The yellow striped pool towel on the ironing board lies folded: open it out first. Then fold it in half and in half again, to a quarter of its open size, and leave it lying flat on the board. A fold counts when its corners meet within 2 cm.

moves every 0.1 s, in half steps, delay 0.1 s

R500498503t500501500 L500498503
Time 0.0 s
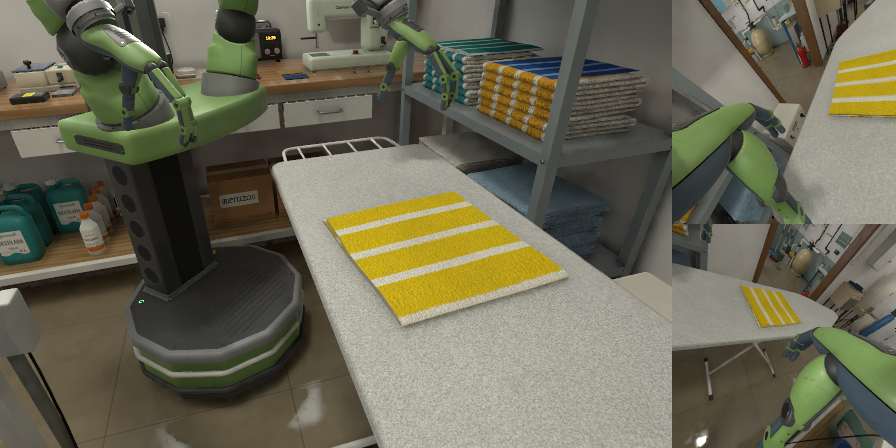C531 R429548412500600500587500450118t515472641i523610644m506610644e347432468 L540553466500600500413500550118t515527641i523390644m506390644e468449546

R507500500500502500500t500506502i500494500m500494500 L499498509
R522500496500504500500t500509502i500488500m500488500 L496496517
R539502491500508500500t500509501 L493494524
R549504486500510500500t500510502i500498501m500499500 L491494530
R556506483500510500500t500501500i500499500m500499500 L491494533
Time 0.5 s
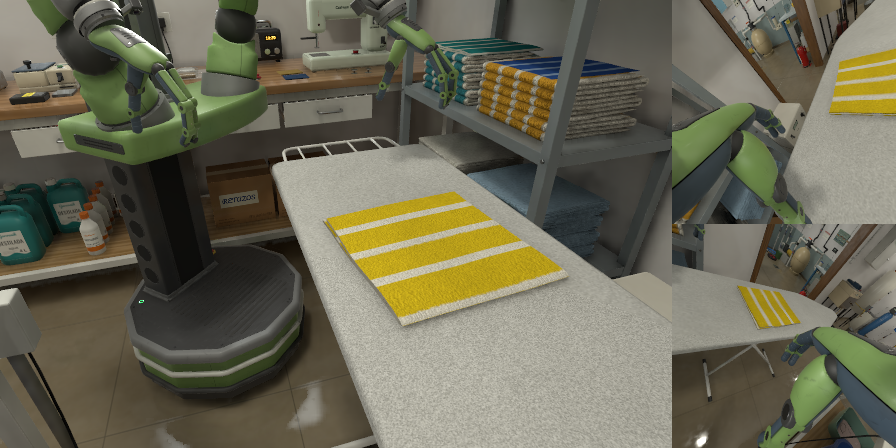C531 R433549411500600500585501448101t515484643i523599644m506600644e352432466 L539553469500600500413500550118t515527641i523390644m506390644e467448547

R559506483500510500500t500500499m500499500 L491496533
R559504486498510499500t500498499m500497500 L491494533
R559504486498512499500 L491494533
R558502484500512497500 L491494533
R562502482500512497500 L491494533
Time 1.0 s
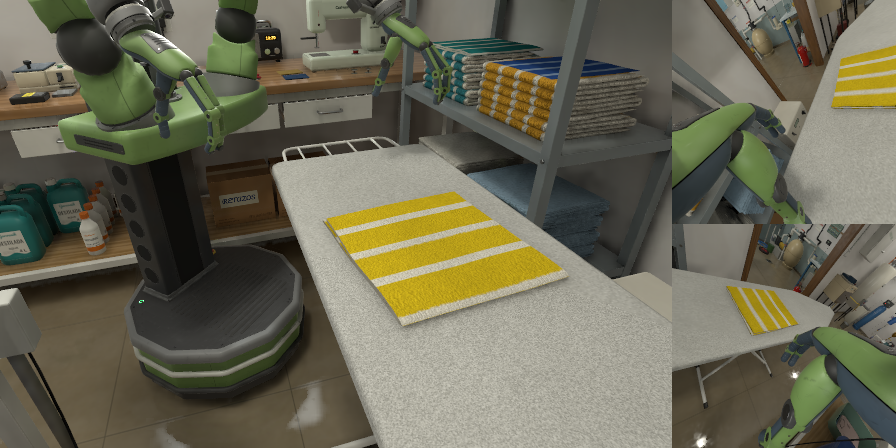C531 R445550408499600500581501442100t515483643i523599644m506599644e360434457 L537552474500600500413500550118t515527641i523390644m506390644e465445551

R583504473498516499500 L489492546
R610508465498520499500 L485490563
R635514458498526499500 L479486581
R650518454498528499500 L476486596
R653522454498528499500 L472484605
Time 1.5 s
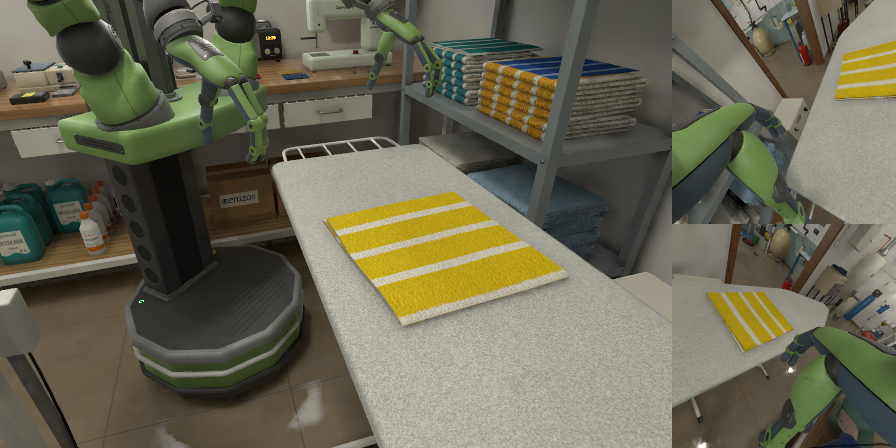C531 R466553401499600501573501431100t515483643i523599644m506599644e370442439 L534550486500600500413500550118t515527641i523390644m506390644e461439559

R653524454498528499500 L471484610
R649528456498528499500 L470484611
R645530458498528499500 L470484611
R642532459498526499500 L472486608
R639534459497526500500 L473486604
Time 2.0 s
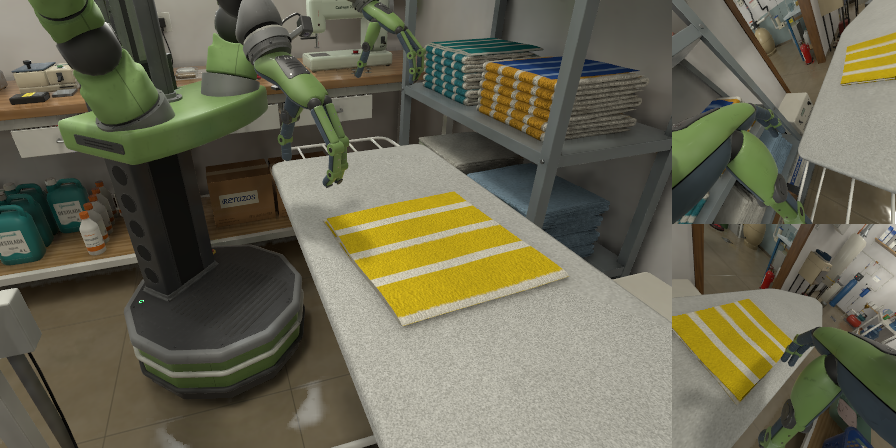C531 R495558392500600501559501419101t515483643i523599644m506599644e394458424 L529547507500600500413500550118t515527641i523390644m506390644e454432574

R639538459498526499500 L475486597
R637540460497526500500e635604486 L476488589
R631540461498524499500e631608495 L479490578
R623536462498522499500e623608506 L481492568
R608532466498520499500e612600515 L484492557
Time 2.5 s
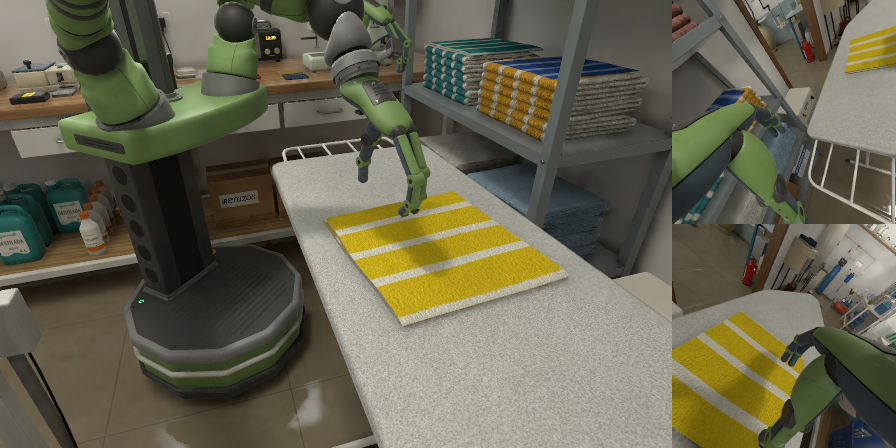C531 R522566384500600501544501410101t515483643i523599644m506599644e419478422 L525545524500600500413500550118t515527641i523390644m506390644e449429588

R591526472498518499500e597590522 L485492548
R570520481498514499500e578574521 L488494538
R549514486498510499500 L489496529
R530508492 L492498519
hold
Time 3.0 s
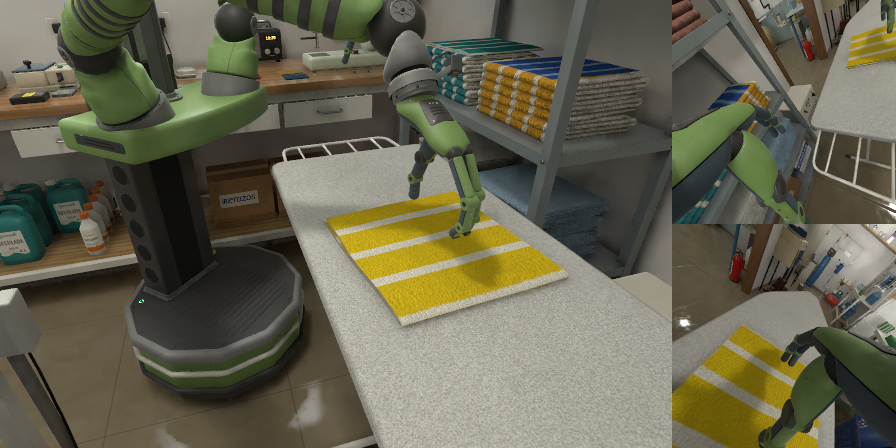C531 R536570380500600501536501407101t515483643i523599644m506599644e434492425 L523544531500600500413500550118t515527641i523390644m506390644e448428596

hold
L498498503
hold
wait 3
R497496500 L496496502
R496494502
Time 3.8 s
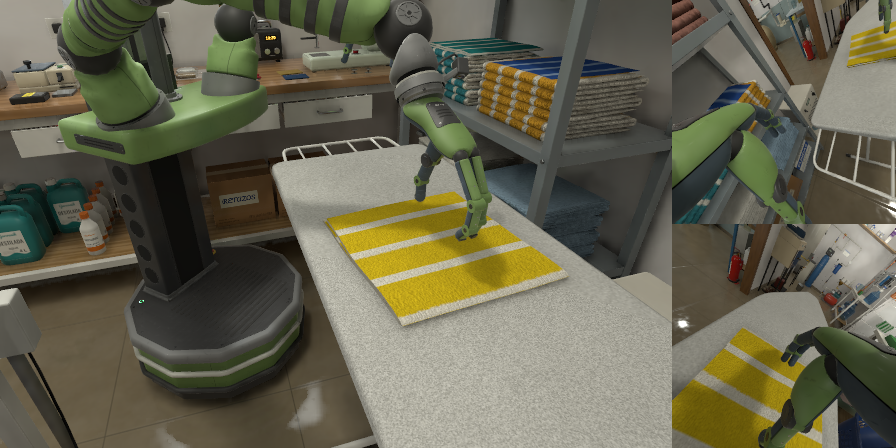C531 R537570379500600500535500406101t515483643i523599644m506599644e435492426 L522544531500600500413500550118t515527641i523390644m506390644e448428597

hold
hold
L498498503
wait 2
R498516499
R498534499
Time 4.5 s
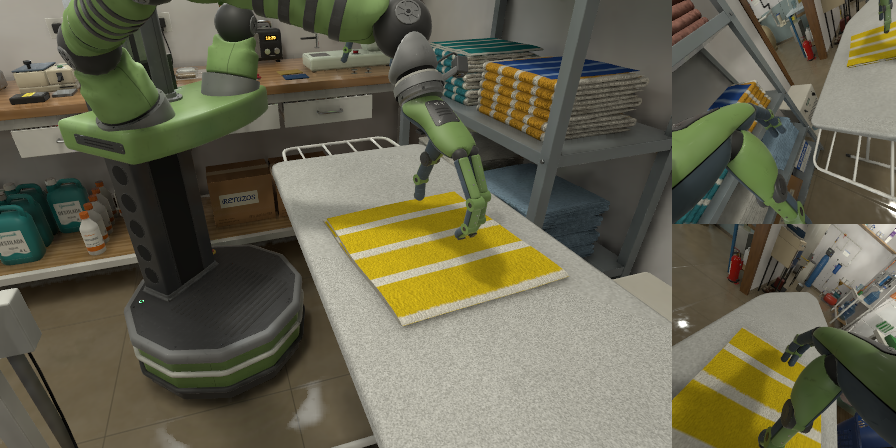C531 R536570379500600500535500406101t515483643i523599644m506599644e435492426 L522544531500600500413500550118t515527641i523390644m506390644e448428597

R497548498
R497552498
R497546498
R496538502
R491528509
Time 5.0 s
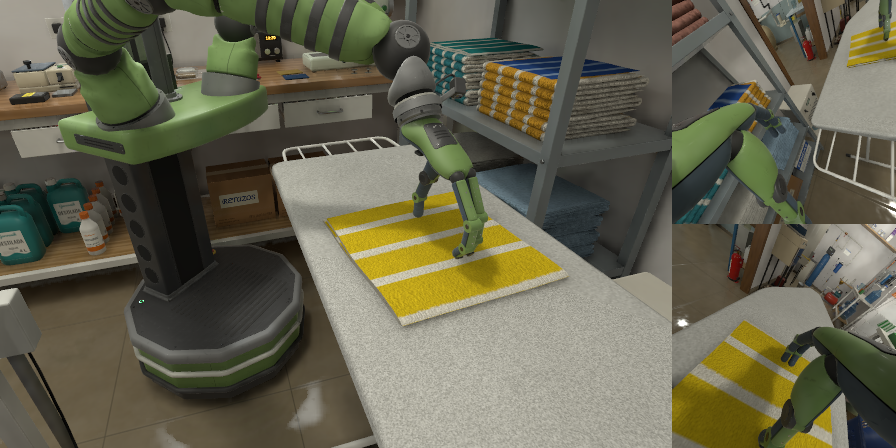C531 R536579379500600500535500406101t515483643i523599644m506599644e436496425 L522544531500600500413500550118t515527641i523390644m506390644e448428597

R488518521500502500500
R480510535
R471504548500502500500
R464504561500502500500
R461502565500504500500i500499500e477458501
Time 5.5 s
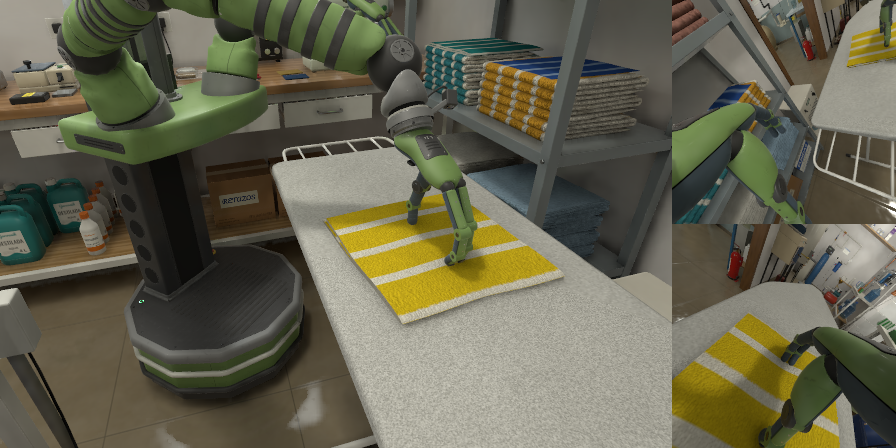C531 R533582383500600500534500406100t515485643i523599644m506600644e433491425 L522544531500600500413500550118t515527641i523390644m506390644e448428597

R460502567m500497500
R460502570502504501500
R460502570t499497499m500496500
R460504570502504501500t499496499
R460502570
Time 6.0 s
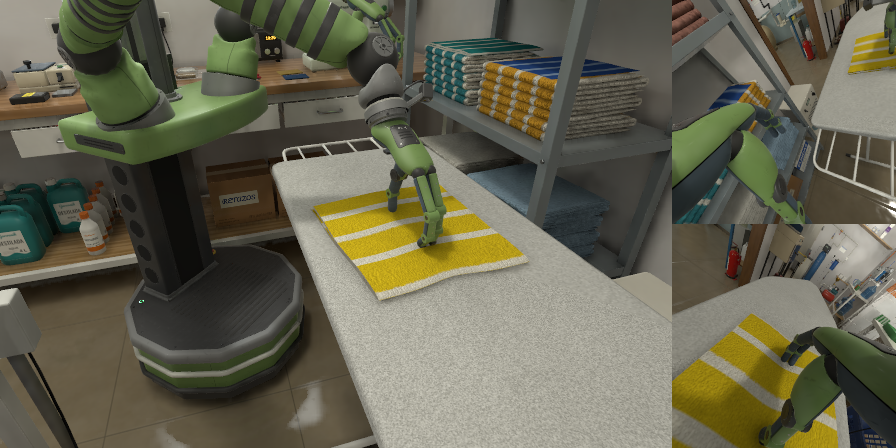C531 R526582395501600500532500405099t515485643i523599644m506599643e429483426 L522544531500600500413500550118t515527641i523390644m506390644e448428598

R460502570t499496499m499497500
R460502570500504503500
R460502567
R460502567e489476509
R460502567502502501500t500497500
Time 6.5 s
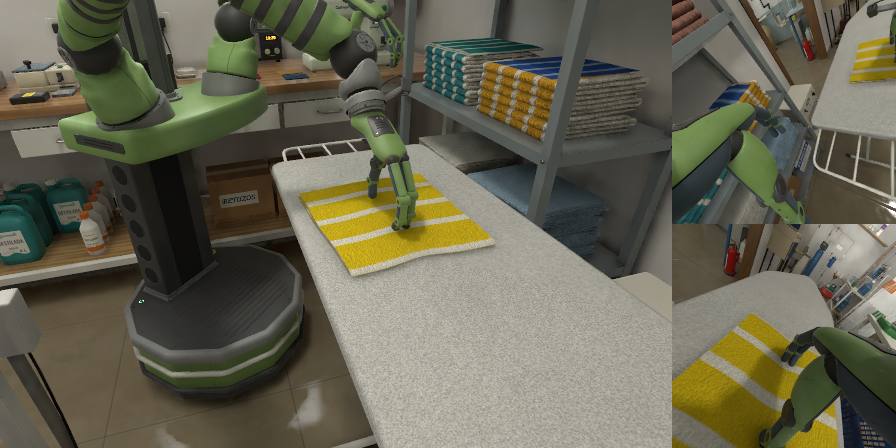C531 R519582408500600500530500405100t515483643i523599644m506598643e427476429 L522544531500600500413500550118t515527641i523390644m506390644e448428598

R460502567500504500500
R460502570m500498501
R460502570
R460502570502502501500
R461504568502504501500
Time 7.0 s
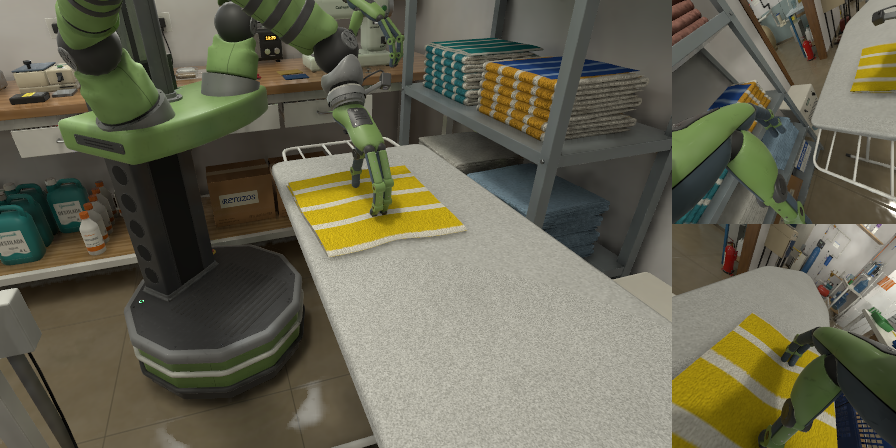C531 R511582420501600499528499404101t515483643i523598644m506599644e425471431 L522544531500600500413500550118t515527641i523390644m506390644e448428598

R461502568t500498499i500499500m500498500
R461502568t500503501i500497501
R461502565502502501500t500506501i500495500
R467502557t500506501i500495500m500495500
R474504548502502501500t499501500i500497500m500496500
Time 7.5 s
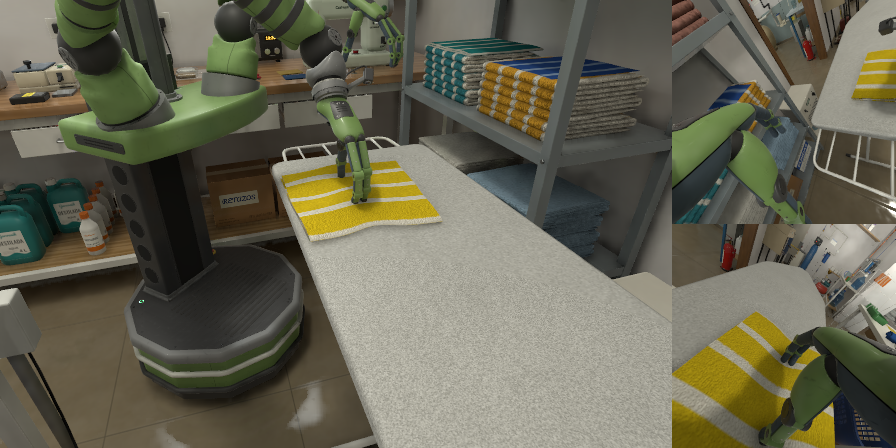C531 R504582432501600500526500404093t516489645i523595644m506600644e424466435 L522544531500600500413500550118t515527641i523390644m506390644e448428598

R482504532t499497499
R489504519
Rt499495497
Rt499497497m500497500
Rt499497499
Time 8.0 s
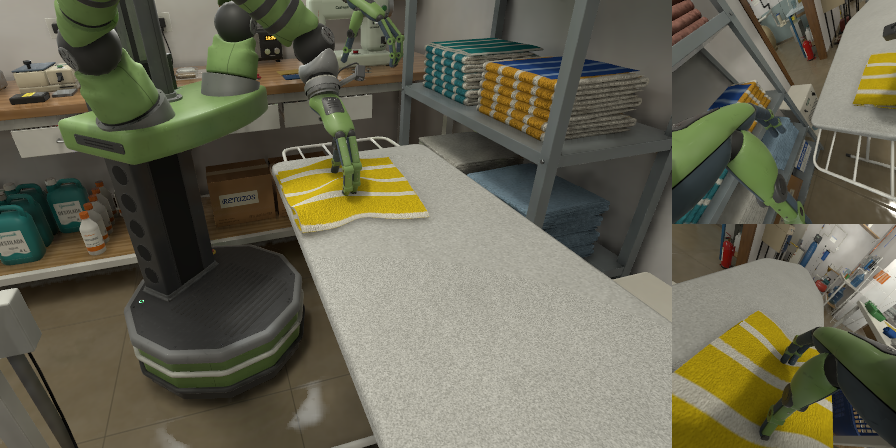C531 R502582436500600500526500403092t516489644i523594644m506599644e424465436 L522544531500600500413500550118t515527641i523390644m506390644e448428598

hold
R497504508e503508495
R492504519e504506498
R488504531500498500500
R483504542500496500500
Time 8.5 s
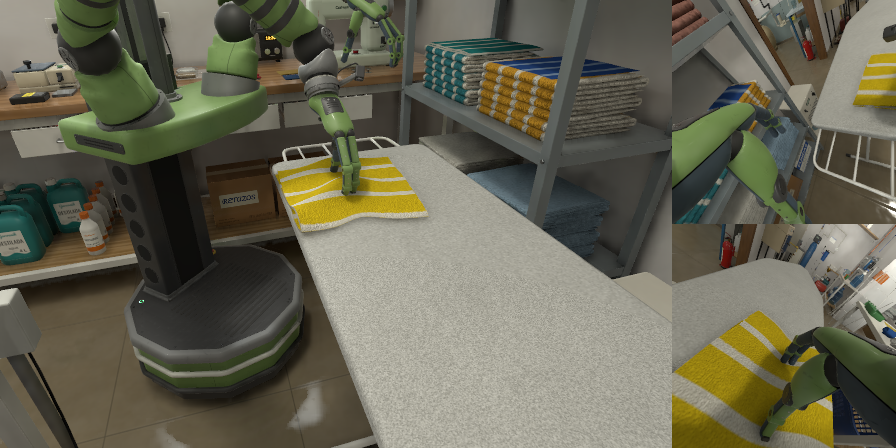C531 R501582437500600500525500403092t515489645i523594644m507599644e424466435 L522544531500600500413500550118t515527641i523390644m506390644e448428598

R480504549500494500500
R480504552500494500500
R480502552500494500500t500496499
R482496546t500499500i500502500m500498500
R485490538t500494499i500504500m499500500
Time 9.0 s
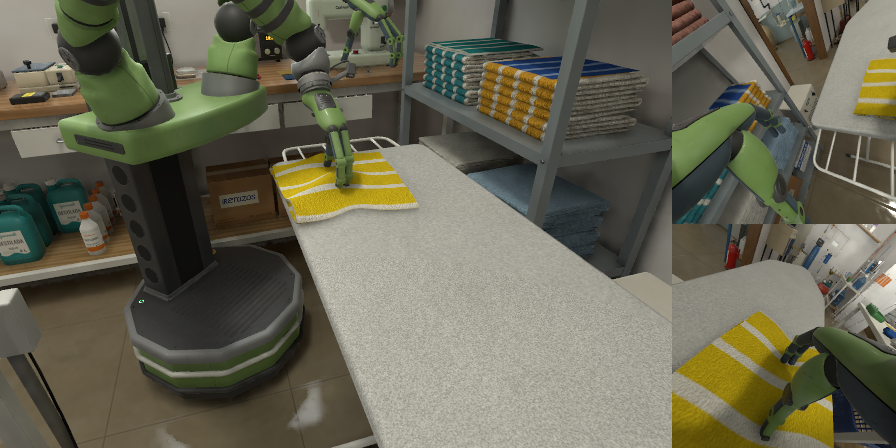C531 R498582446501600500529500404092t516489645i523594644m506598644e424464438 L522544531500600500413500550118t515527641i523390644m506390644e448428598

R488478528t500496500i500506500m500502500
R493470520500502500500t500492498
R496464512500504500500t500495498m500502500
R496466509t499494498m500501500
R498474506500504500500t499497498
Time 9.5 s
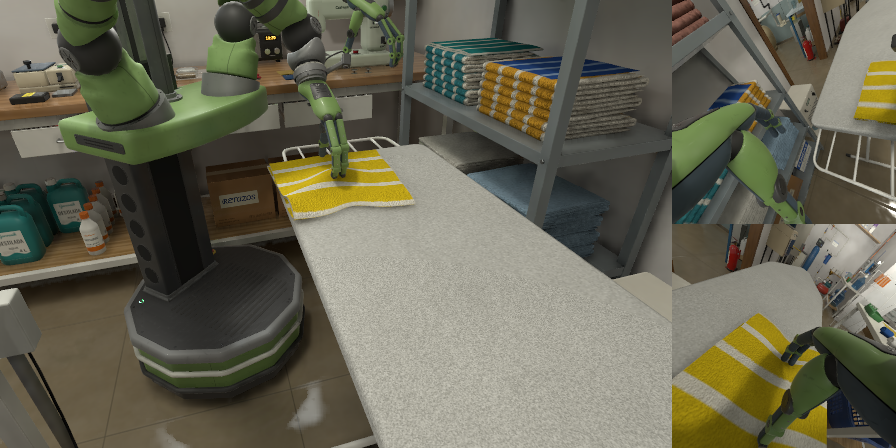C531 R497577449500600500528500404103t515482644i523600644m506601644e422460440 L522544531500600500413500550118t515527641i523390644m506390644e448428598

Rt500499499
hold
hold
hold
R497502518i500501500
R495508535499502502500t500504501i500498500m500499500
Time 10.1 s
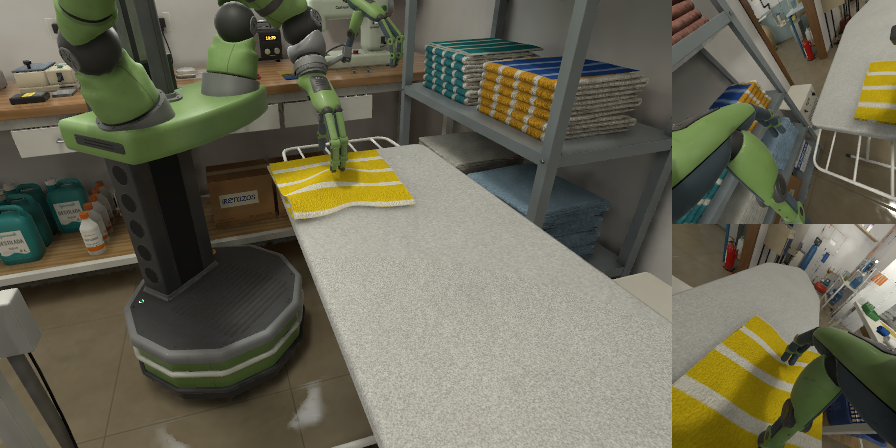C531 R497575450500600500527500404104t515481643i523600644m506601644e422459441 L522544531500600500413500550118t515527641i523390644m506390644e448428598

R492516556497502500500t500501500i500499500
R493520566t500502501
R494522557498502499500t500505501i500497500m500498500e536518515
R494524543t500499500i500500499m500499500
R495526524t500498499i500501500
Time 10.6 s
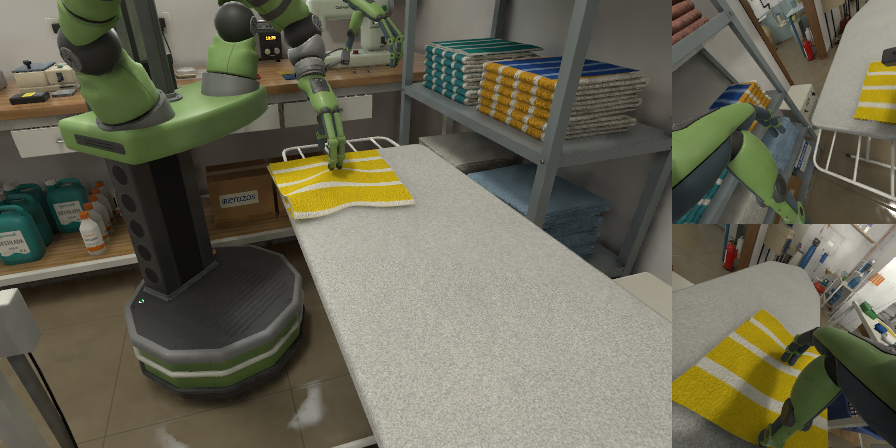C531 R496578460500600499525499403098t515486644i523598644m506599644e428462444 L522544531500600500413500550118t515527641i523390644m506390644e448428598

R496526512t500498499i500498500m500498500
R498520503t500502502i500496500m500496500
R500510497m500495500
R499504494i500495500m500495500
R499502494t500506498i500495500m500495500
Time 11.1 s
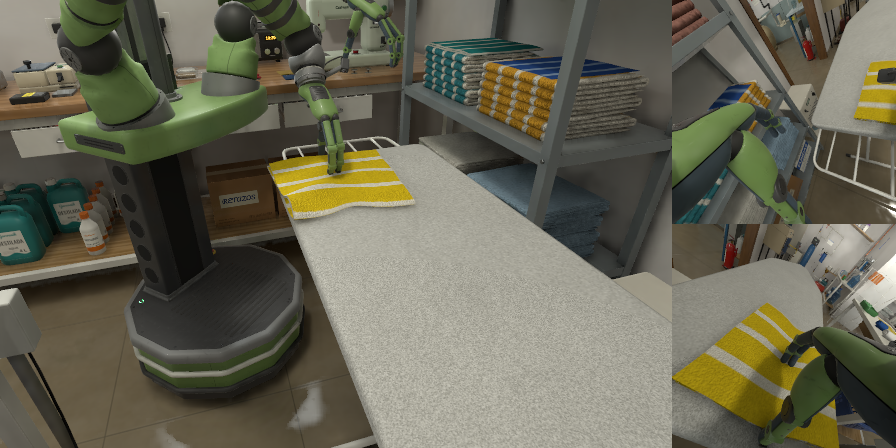C531 R495582461501600499525498403097t515484645i523595644m506597644e430464444 L522544531500600500413500550118t515527641i523390644m506390644e448428597

R500502493502500501500t500505498i500495500m500495500
R500502493t500507498i500495500m500493500
R500502493t500508500i500495500m500490500
R500500493t500508501i500495500m500493500
R500500493504500501500t500508499i500495500m500489500
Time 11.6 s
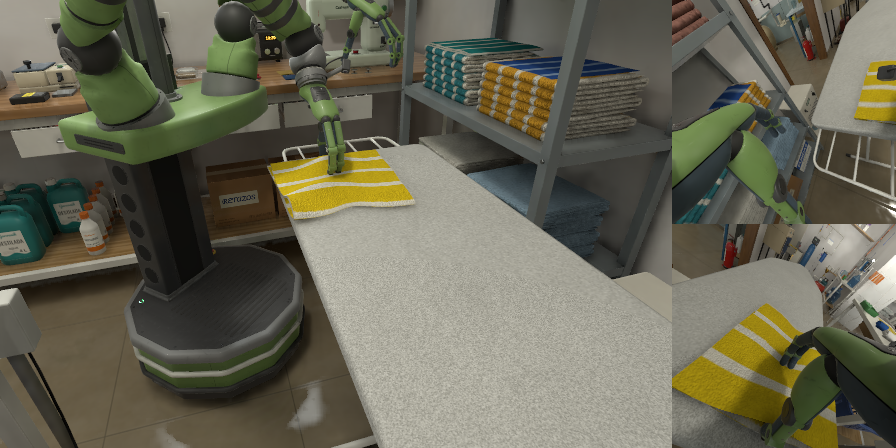C531 R496582460500600499525499403084t515490646i523588644m506590644e429464443 L522544531500600500413500550118t515527641i523390644m506390644e448428597

R500502493t500508499i500493500m500493500
R500502493504500501500t500509501i500495500m500490500
R500502493504500501500t500512502i500493500m500493500
R500502493504500501500i500490500m500490500
R500502493504500501500t500508502i500493500m500496500
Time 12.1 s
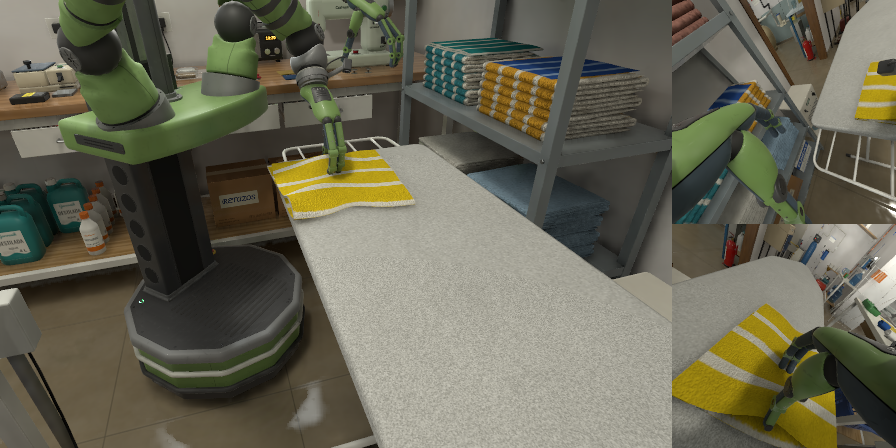C531 R496582458500600501525501403064t515502645i523581644m506581644e428464442 L522544531500600500413500550118t515527641i523390644m506390644e448428597

R500502493506500502500t500517503i499487498m500493499
R499502494t501526502i499483496m500491497
R499502492506500502500t501524502m500491498
R498502489t501522500i499489498m500490498
R499502487504500501500t501519499i499491499m500490499
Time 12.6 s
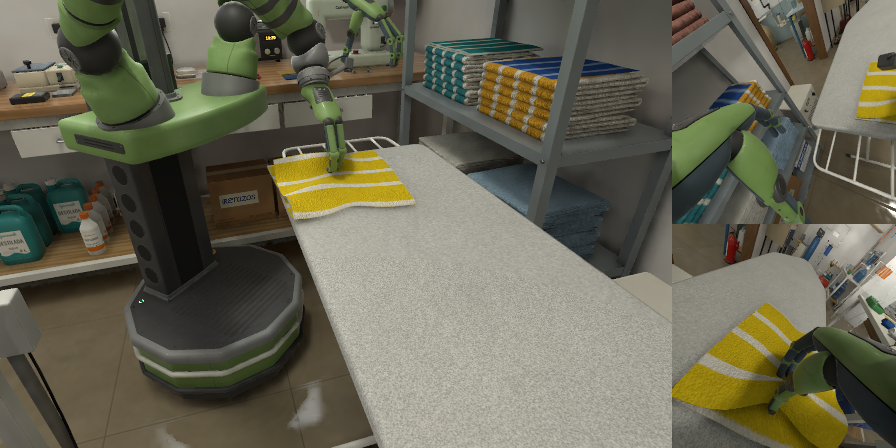C531 R497582457499600504525504403027t515523648i522562640m506569641e427464441 L522544532500600500413500550118t515527641i523390644m506390644e448428597

R499502487504500501500t501517499i499492499m500491500
R501502488504500501500t501516499i500490499m500491500
R501500488504500501500t501516498i500490499m500491500
R501502488t501516498i499490498
R501502488t501517497i499490497m500493499
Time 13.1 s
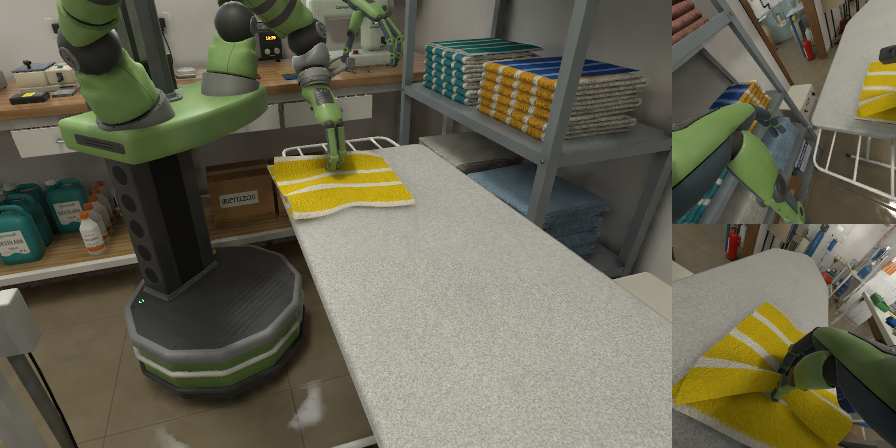C531 R497582456498600507525507404007t516533648i522554641m506557642e426464439 L522544531500600500413500550118t515527641i523390644m506390644e448428597

R500502490t501519497i498489496m500493498
R499502487502502501500t501520497
R499502487504502501500t501522497i498488496m499493498
R499502487506500502500
R499502492506500502500
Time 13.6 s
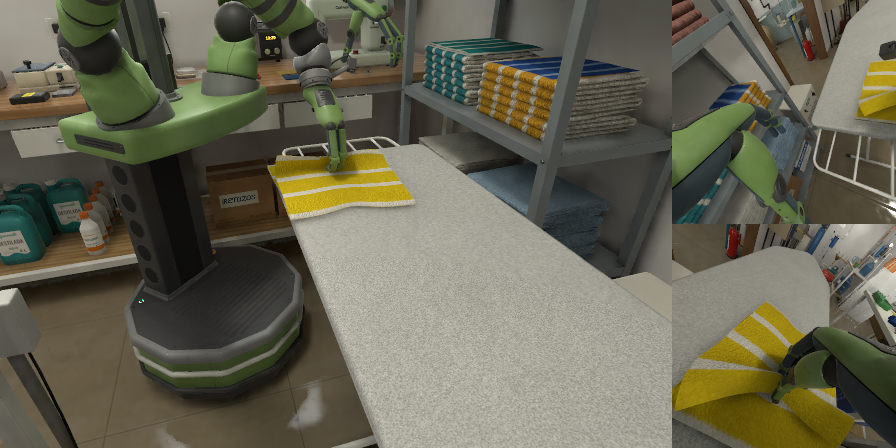C531 R497582454498600509525509404007t515531647i522552642m506554642e425464438 L522544531500600500413500550118t515527641i523390644m506390644e448428597

R497500493
R499490492500500500500
R500476490496500499500
R500458486492500497500m500494498
R502442484490500497500t502523497i498488495
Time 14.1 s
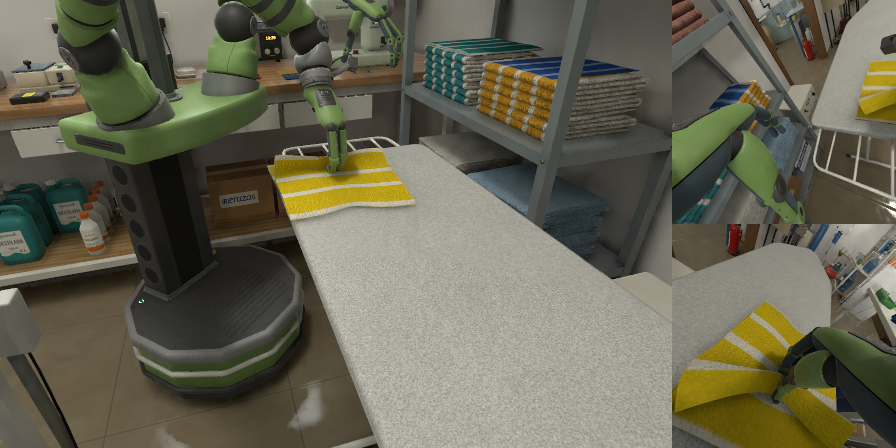C531 R498580452497599510525510404007t514531647i522552642m505553642e423463438 L522544531500600500413500550118t515527641i523390644m506390644e448428598

R503432482488500496500e476472510
R504432481488500496500
R504436483490500497500m500493498
R503446485491500499500t502523497
R501460491i499487495
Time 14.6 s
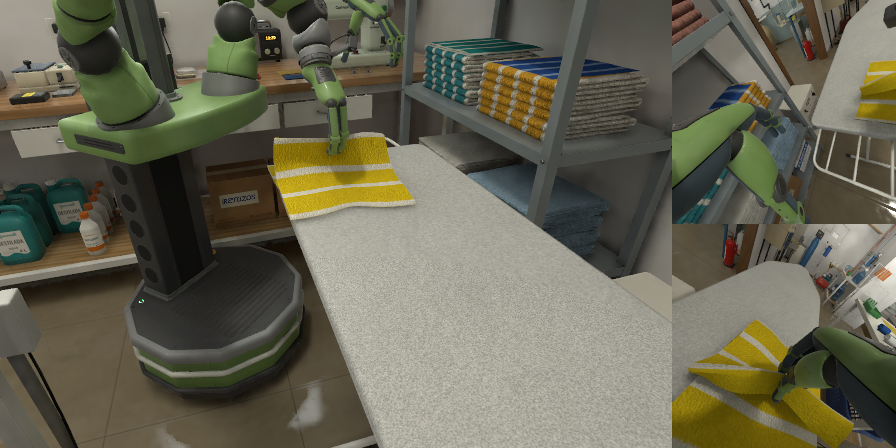C531 R499569448500600502525502403006t514532647i522552642m506553642e419457440 L522544531500600500413500550118t515527641i523390644m506390644e448428597

R499478494496500499500
R498490499t502524497
Ri497487495m500492497
hold
hold
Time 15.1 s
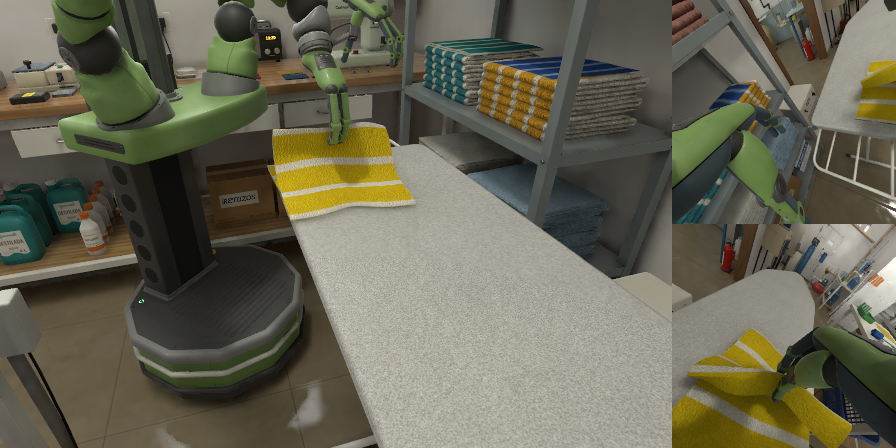C531 R499565447500600500525500403006t514532647i523552643m506553643e418456441 L522544531500600500413500550118t515527641i523390644m506390644e448428597

hold
hold
hold
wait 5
R500484486
R505468469498500499500
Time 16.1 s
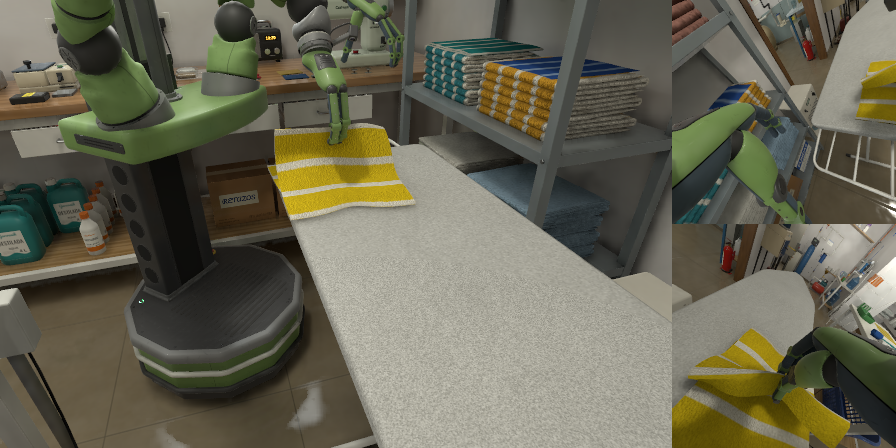C531 R499565447500600500525500403006t514532647i522552643m506553643e418456441 L522544531500600500413500550118t515527641i523390644m506390644e448428597

R508448447494498498500
R511434432492498497500
R515426417490498497500
R517424404488498496500
R522432393483498496500i498486494
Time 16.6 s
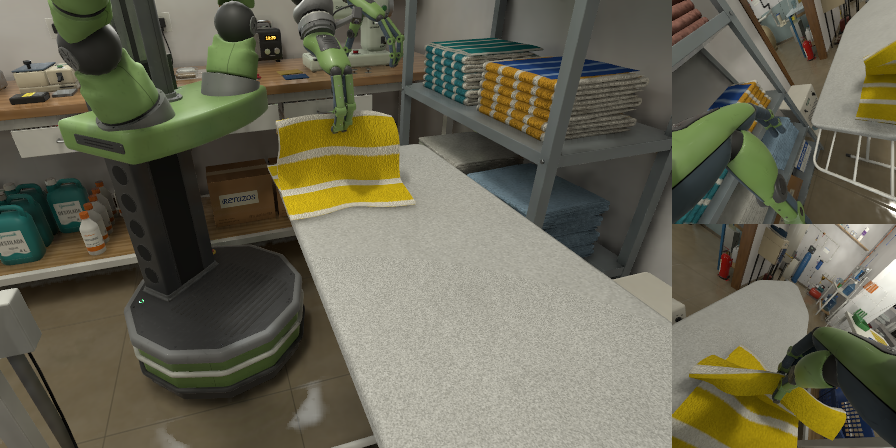C531 R502553434501600495526495404006t514532647i522552643m506553643e411453440 L522544531500600500413500550118t515527641i523390644m506390644e448428597

R525442385479498495500
R528458380476500493500e497512483
R531472377473500493500e508520479
R530490374473500493500t502524497e516530474
R530506374473500493500
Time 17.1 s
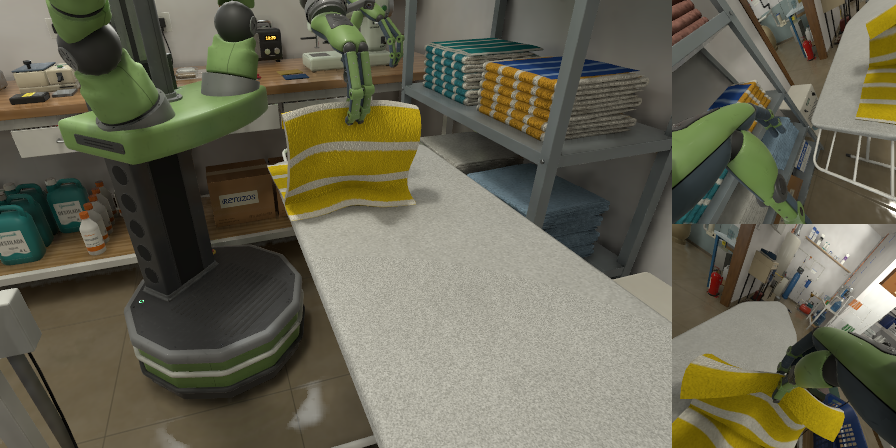C531 R508545409505598480526479406006t514532647i523552643m506554643e411454437 L522544531500600500413500550118t515527641i523390644m506390644e448428597

R530526379473500493500
R529542383474500491500
R528556392474500491500m500491496
R523564401476500493500
R520572416477498494500
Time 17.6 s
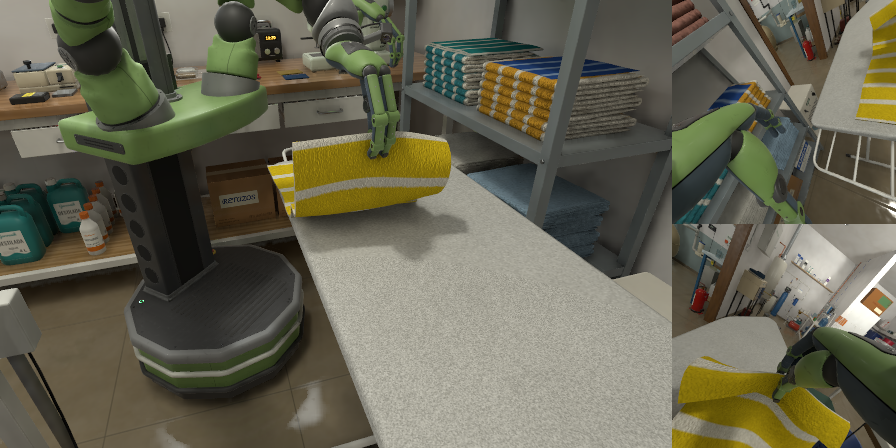C531 R515553386510593464524463410005t514533647i523553643m506554644e418464432 L522544531500600500413500550118t515527641i523390644m506390644e448428598

R518576429482498494500
R514580439483498496500
R514580446485500494500
R510574458488500496500
R508564469491500496500t502523496i497485493
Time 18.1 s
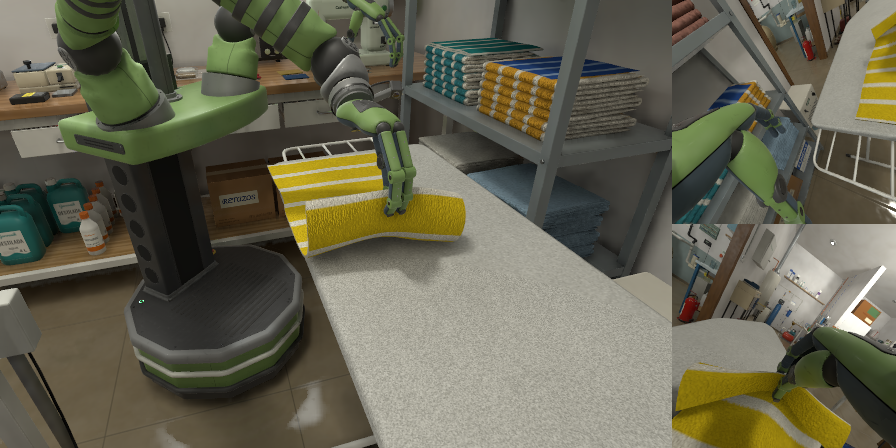C531 R518568373513588454523452415005t514534647i523553644m506554644e426476428 L522544531500600500413500550118t515527641i523390644m506390644e448428598

R505552479494500498500
R502546487i497484493m499490495
R500542490t502524497m499489496
R500538493
R500526497503500500500t502517499i497488495m500492497
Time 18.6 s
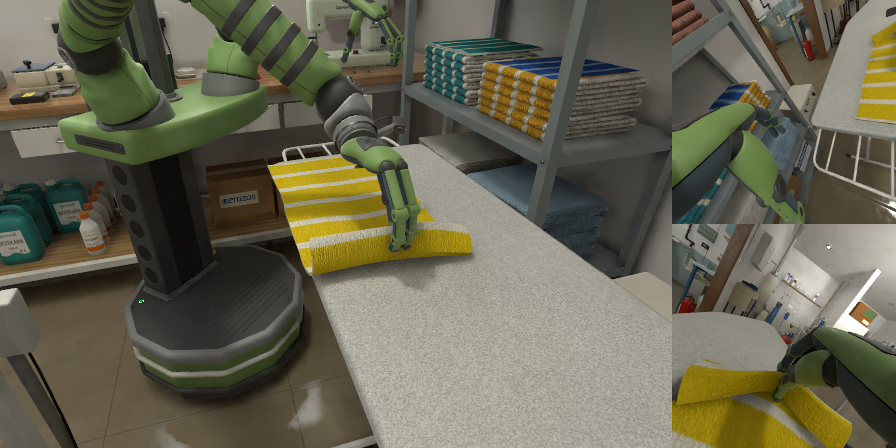C531 R519578369513587452523450416005t514533646i524552644m506554645e429483426 L522544531500600500413500550118t515527641i523390644m506390644e448428598

R499514502506500502500t501505500i499495498m500496498
R497504505512500504500t501491501i500506500m500505499
R497500508517500504500t501495500i500501500m500500499
R498496506518500506500t500488500i499506499m500505499
R497492505518500506500t500494500i500502500m500501500
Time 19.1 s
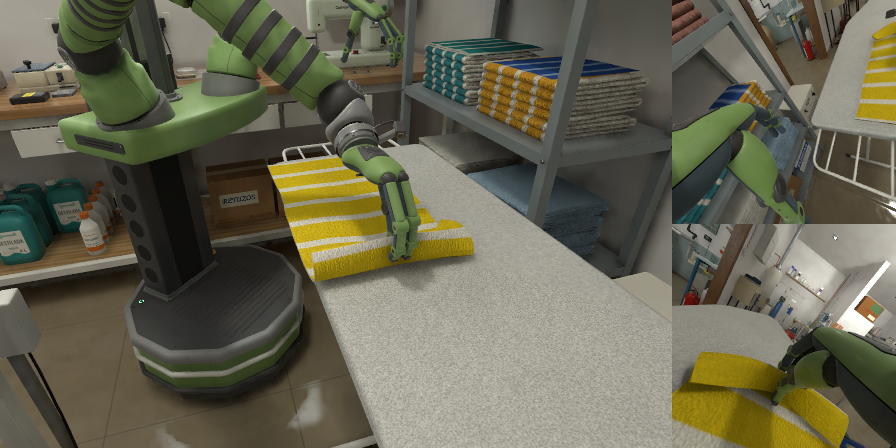C531 R519580370511590459524457413014t515527646i523556644m506556644e429484425 L522544531500600500413500550118t515527641i523390644m506390644e448428598

R498492503519500504500t500491500i500507500m500507500
R498490503518500503500t500497500i500502500m500502500
R499492504518498503500t500494500i500507500m500507500
R499492504515498503500t500498500i500502500m500502500
R498494506514500505500t500492500i500507500m500507500
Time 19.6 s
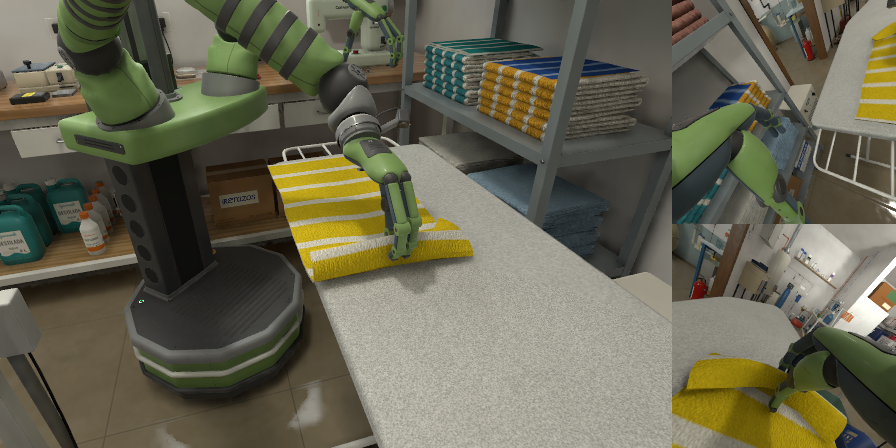C531 R519579371509595470525469409031t515518647i523564644m506564644e426482424 L522544531500600500413500550118t515527641i523390644m506390644e448428598

R498492506512500504500t500497500i500502500m500502500
R498494506510500503500t500493500i500507500m500507500
R498494503509500501500t500498500i500502500m500502500
R499492502t500493499i500507500m500507500
R497490500t500497500i500502500m500502500
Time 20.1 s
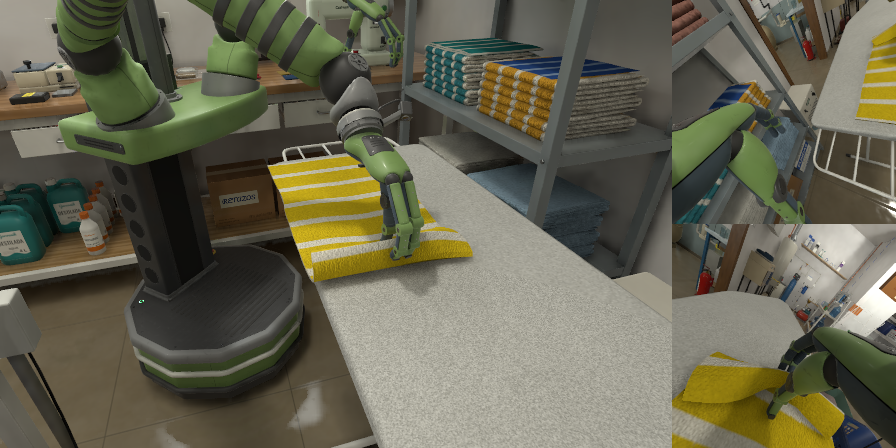C531 R518579372507597476526476407044t515511646i523570644m506571644e425482424 L522544531500600500413500550118t515527641i523390644m506390644e448428598

R498488499498500499500t500492499i500507500m500507500
R500486497496500499500t500498500i500502500m500502500e498502496
R500480493491500499500t500493499i500507500m500507500
R503476490485500497500t500498500i500503500m500503500
R503472490482500494500t500492499i500508500m500508500
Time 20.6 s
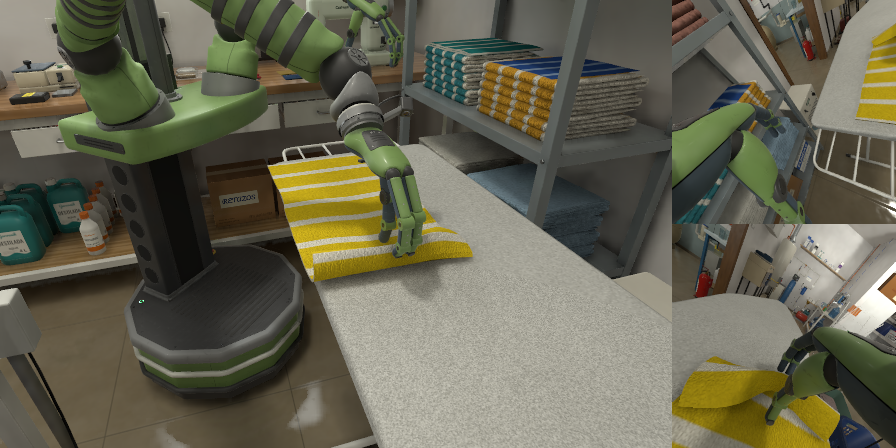C531 R519576371507596473526472407061t515503646i523578644m506579644e425481423 L522544531500600500413500550118t515527641i523390644m506390644e448428597

R501470491477500494500t500492499i500508500m500508500
R502468494474500491500
R500472497473500493500t500496499
R500480497479500495500
hold
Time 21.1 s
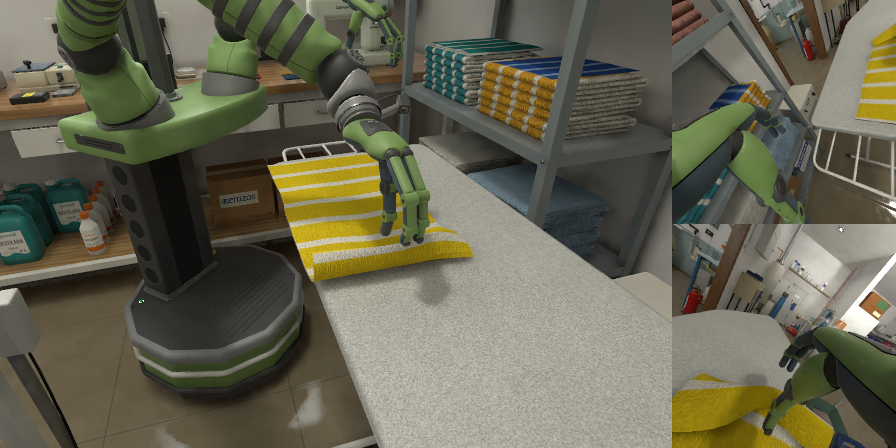C531 R519571368512590458524457413076t515495644i523586644m506586644e426479426 L522544531500600500413500550118t515527641i523390644m506390644e448428597

R499494502494500498500
hold
R499498502
hold
R498498499498500499500t501502500i500497500m500497500
R499504494485500497500i500498500m500499500
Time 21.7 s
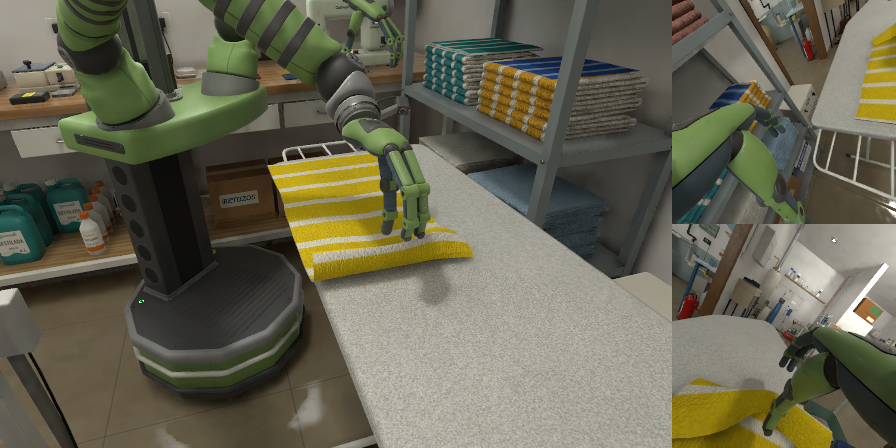C531 R520570368512589456524454414077t515495644i523586644m506586644e426479426 L522544531500600500413500550118t515527641i523390644m506390644e448428597

R499508487473500493500t500508502i500494499m500497499
R504512481461500489500t500501501i500499500m500499500
R506510475455500488500t500501500m500499500
R506508470459500488500t500498499
R510504465467500491500
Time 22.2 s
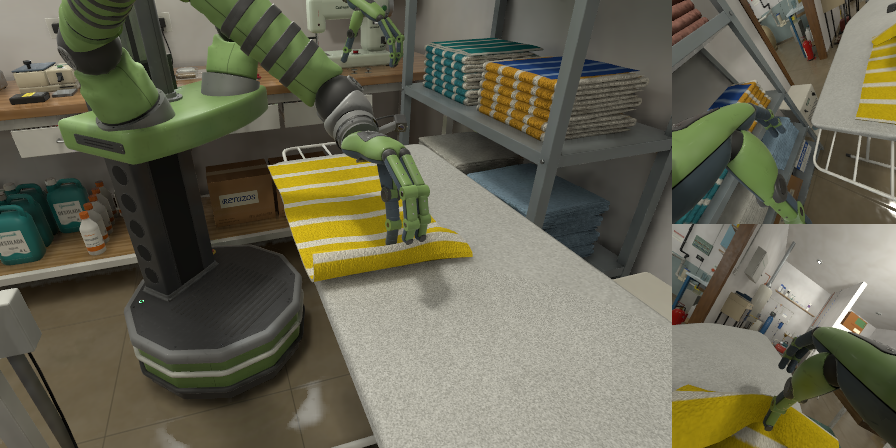C531 R520571364517578439521437425070t515498645i523583644m506584644e431485427 L522544531500600500413500550118t515527641i523390644m506390644e448428597

R511502461475500494500
R510502458479500495500
R509504460483500496500
R507504463488500496500
R503500482
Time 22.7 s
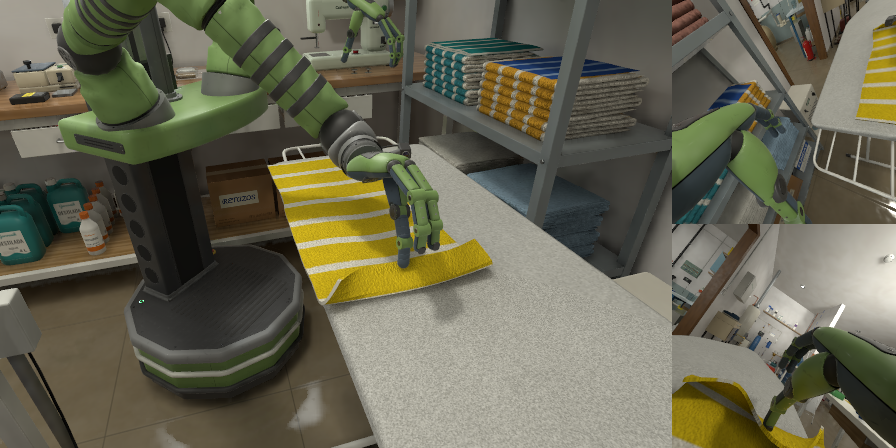C531 R523572355519566428518425436070t515498645i523583644m506584644e435492426 L522544531500600500413500550118t515527641i523390644m506390644e448428597

R497498508
R490492532
R486490547498500499500
R486490551
R486492547
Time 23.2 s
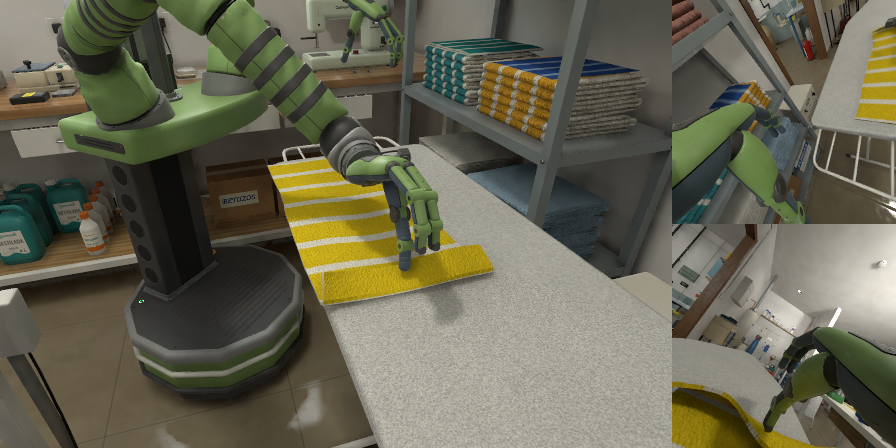C531 R522571358520564426517424438070t515498645i523583644m506584644e435490427 L522544531500600500413500550118t515527641i523390644m506390644e448428597

R491492533
R493494520
hold
hold
hold
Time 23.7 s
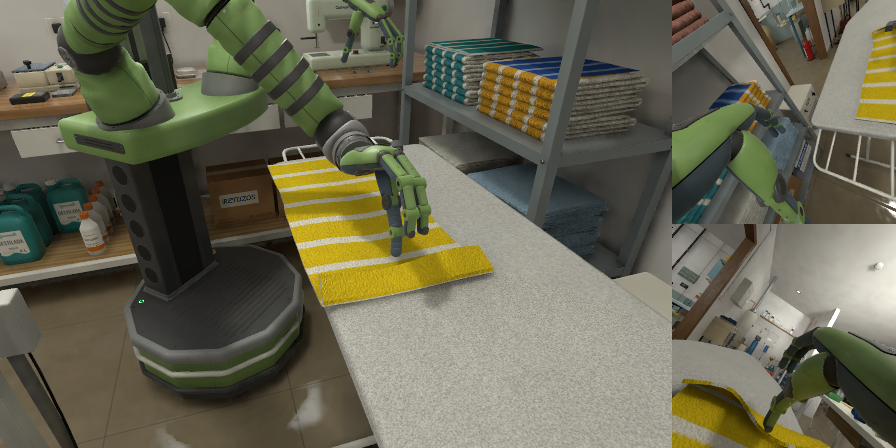C531 R521571363520564426517423438070t515498645i523583644m506584644e435488428 L522544531500600500413500550118t515527641i523390644m506390644e448428597

hold
hold
R500514500
R501526498
R503528490
